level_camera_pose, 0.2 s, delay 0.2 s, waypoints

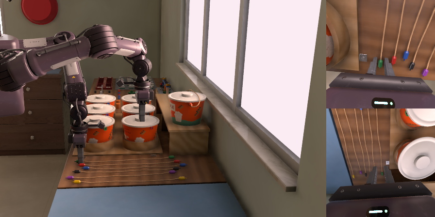R -78 456 1431, 0 100 0, -15 0 99, 20. L -326 630 1394, 0 100 0, 14 0 -99, 20. Base. Camera 644, 1 28 96, 100 -2 0
R481614608500600500485500599020 L419657599500600500514500401020 B500500500

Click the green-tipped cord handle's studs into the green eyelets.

L419657599500600500515500401008
